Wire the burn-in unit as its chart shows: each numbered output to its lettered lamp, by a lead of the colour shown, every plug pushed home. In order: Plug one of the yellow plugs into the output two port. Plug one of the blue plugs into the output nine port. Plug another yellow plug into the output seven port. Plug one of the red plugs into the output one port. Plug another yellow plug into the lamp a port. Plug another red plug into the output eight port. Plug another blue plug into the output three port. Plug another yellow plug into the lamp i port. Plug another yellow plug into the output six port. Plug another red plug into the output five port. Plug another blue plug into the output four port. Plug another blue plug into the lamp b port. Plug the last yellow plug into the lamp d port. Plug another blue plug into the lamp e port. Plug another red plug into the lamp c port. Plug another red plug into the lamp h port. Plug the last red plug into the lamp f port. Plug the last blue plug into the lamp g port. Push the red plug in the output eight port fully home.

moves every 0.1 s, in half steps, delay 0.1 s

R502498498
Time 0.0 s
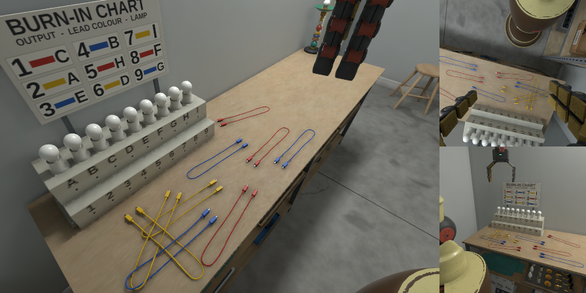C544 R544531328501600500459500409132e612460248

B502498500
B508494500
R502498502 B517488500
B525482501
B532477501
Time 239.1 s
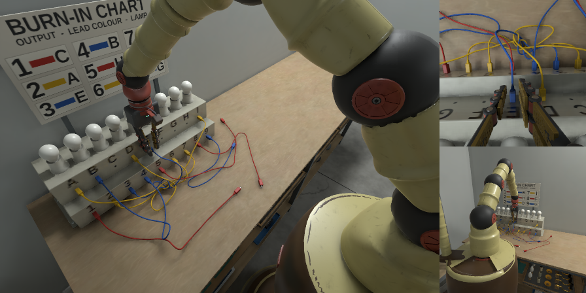C544 R446638388499600501434500425025e516504340

R581466473498528500500
R609486465498546500500
R624498460498560498500
R628502461498568498500
R628506459498574498500
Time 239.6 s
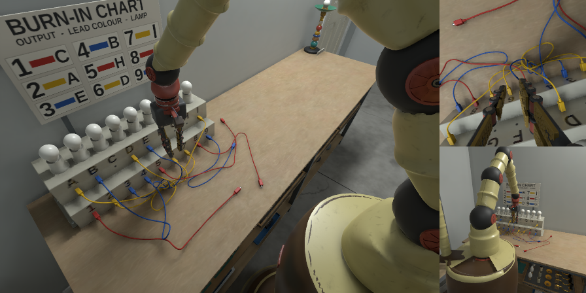C544 R471633380499600501412499453030e529489335

R626506458498578498500
R626506458498582498500
R626508460498582500500
R626512460498578500500
R618528462498572498500
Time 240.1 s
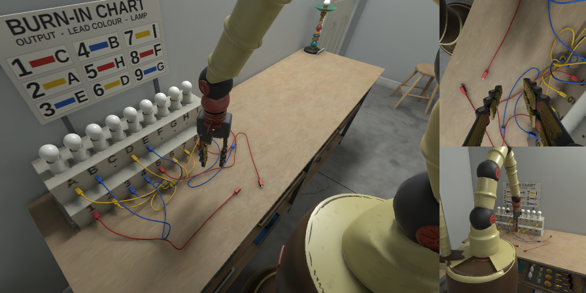C544 R504635369498600501403498524044e546479329

R595556468498566498500
R566578477498556498500
R535580489500540498500
R512562497500526498500
R502530498
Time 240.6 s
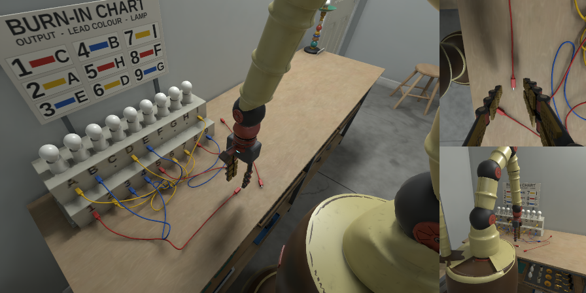C544 R522652363500600500427500568044e548483335

hold
hold
hold
hold
hold
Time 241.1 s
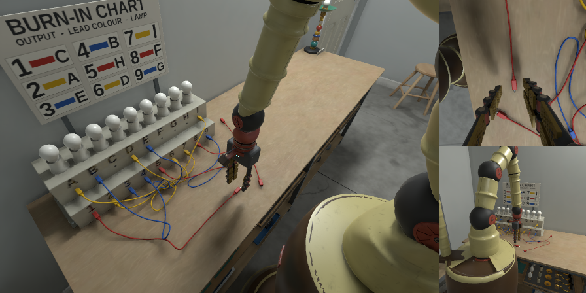C544 R522654363500600500428500570044e546485338

R498498500
R498498500
hold
hold
R500514498500498500478
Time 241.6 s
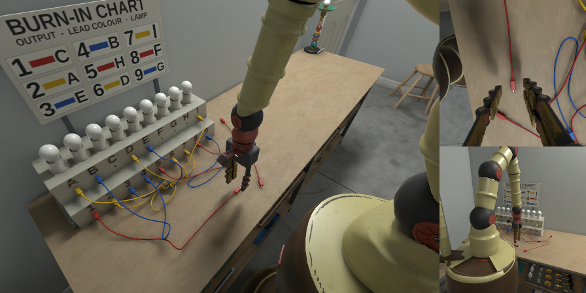C544 R522654363500600500428500570044e545486338

R498532498500496500500
R498546498500494500500
R498548500500494502500
R502542498
R502530498
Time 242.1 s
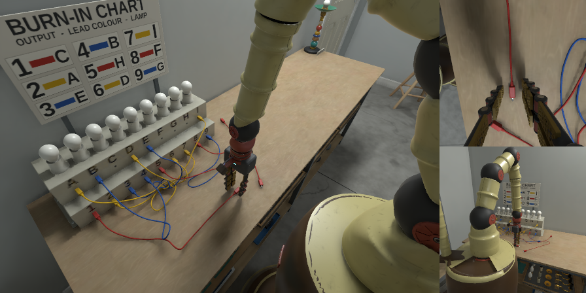C544 R521665363500600500426500567033e540493343

R502514498
R500502498502500500500
R502498498502500500490
R502498498500500500479
hold
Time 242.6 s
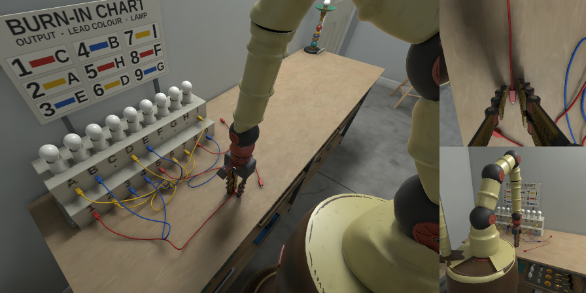C544 R521668363500600500426500567021e538496345

hold
hold
hold
hold
hold
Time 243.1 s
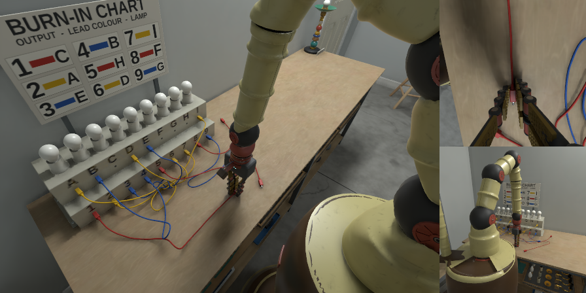C544 R521668363500600500426500567012e538496346

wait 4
R502496498
hold
hold
hold
R502470496
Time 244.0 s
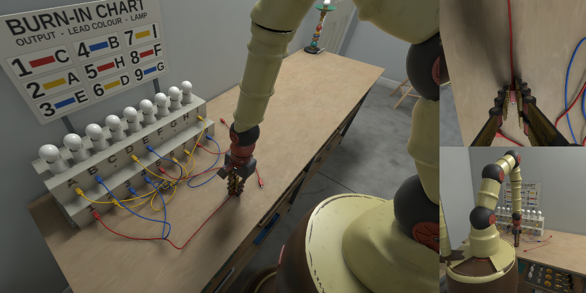C544 R521668363500600500426500567012e538496345

R502438496500496500500
R498404498500484500500
R492386495500472500500
R462384495500458500500
R431400490498450498500
